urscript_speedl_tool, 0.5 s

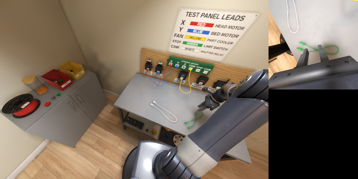R 492 599 340, -26 97 3, 55 12 83, 33. Base. Camera 1537, 0 75 66, 100 0 0

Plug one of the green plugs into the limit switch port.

speedl(in_tool([-0.045, -0.156, 0.079, 0.28, 0.47, -0.96]), a=5)
rq_move(180)
set_base([0.000, 0.000, 0.000])
